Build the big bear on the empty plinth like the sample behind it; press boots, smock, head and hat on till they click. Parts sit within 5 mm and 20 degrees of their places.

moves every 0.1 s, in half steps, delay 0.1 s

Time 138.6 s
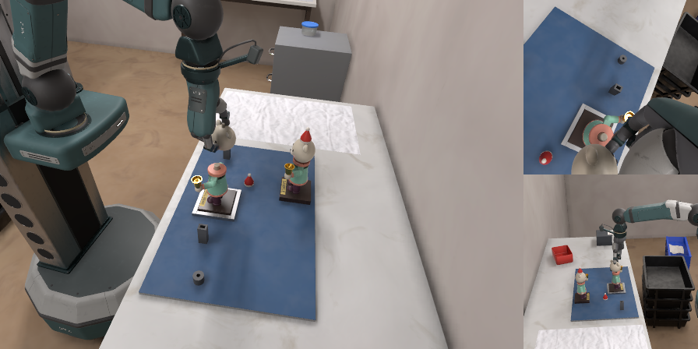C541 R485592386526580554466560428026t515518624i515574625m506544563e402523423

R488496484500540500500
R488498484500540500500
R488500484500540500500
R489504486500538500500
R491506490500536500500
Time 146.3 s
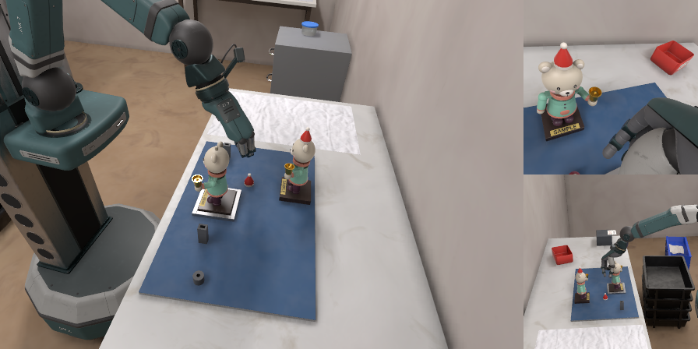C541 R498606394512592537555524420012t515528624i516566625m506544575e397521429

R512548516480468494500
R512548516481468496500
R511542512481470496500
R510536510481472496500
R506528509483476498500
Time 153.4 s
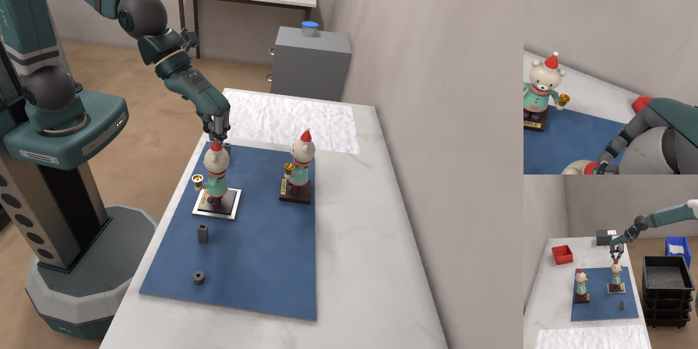C541 R484590380510599507577497437000t516539624i517555625m507545562e381517435

R500502500t500499500i498501500
Rt501490502i496511502m500500502
R500500500t502486501i498515501m500499506
Ri498514501m500498507
Rt500493500i498510500m500499507
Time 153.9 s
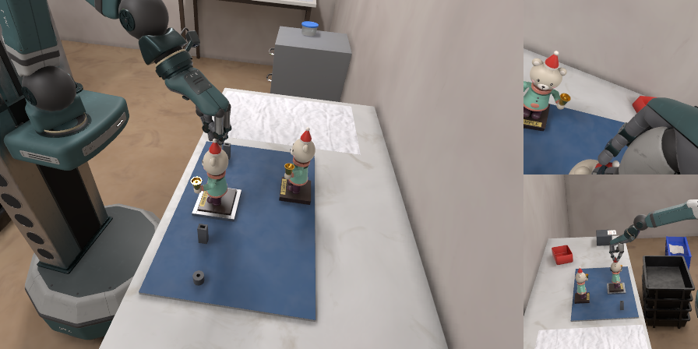C541 R484590380509599508577498437002t515534624i517559625m507545565e381517435

Ri498503500m500500506
R500496500t500494501i499504500m500500502
R500478500t500486500i500512500m500500502
R500454500i500511500m500500502
R500430500
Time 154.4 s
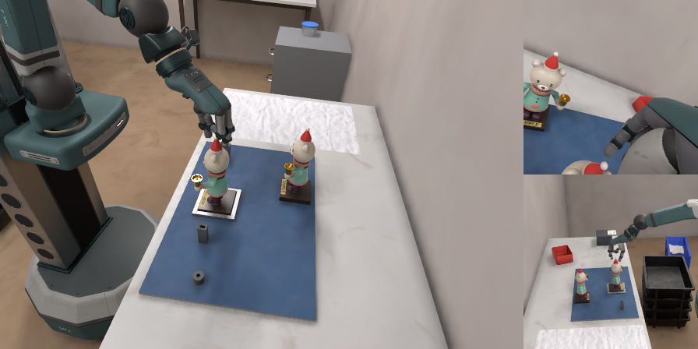C541 R484588380509599508577498437020t515523625i515571626m507543572e381517435

R500420500
R500422500
R500434500
R500452500
R500466500
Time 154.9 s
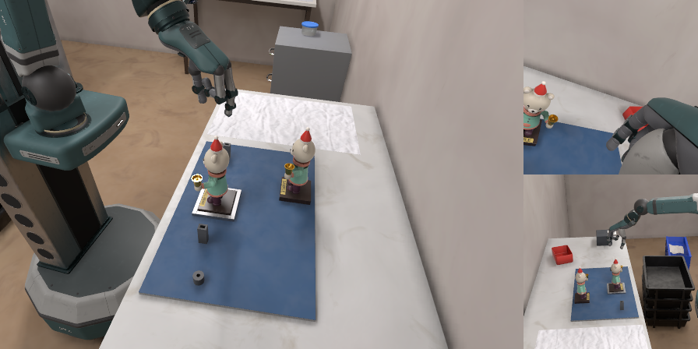C541 R484569380509599508577498437032t515514624i515579626m507543574e379516436

R500482500
hold
hold
hold
hold
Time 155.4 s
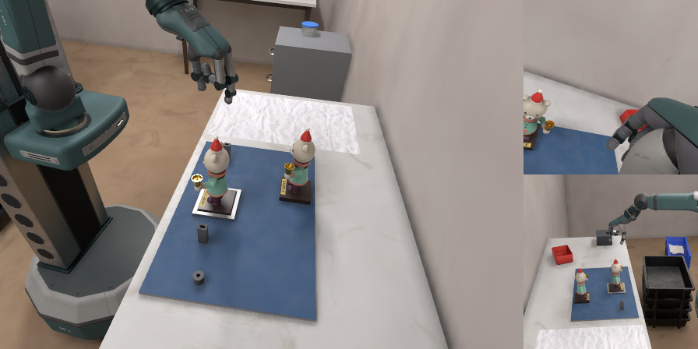C541 R484565380509599508577498437032t515514624i515579626m507543574e378516436

hold
hold
hold
hold
hold
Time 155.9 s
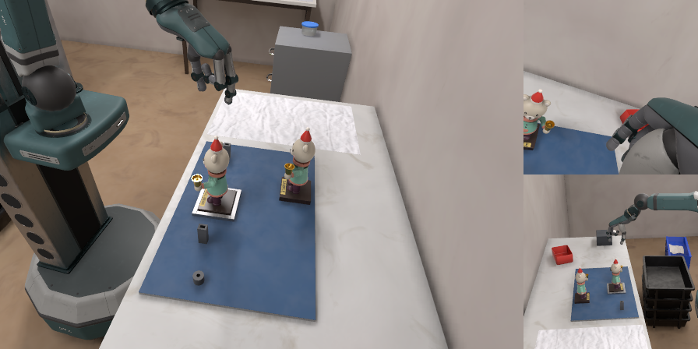C541 R484565380509599508577498437032t515514624i515579626m507543574e379516436

done
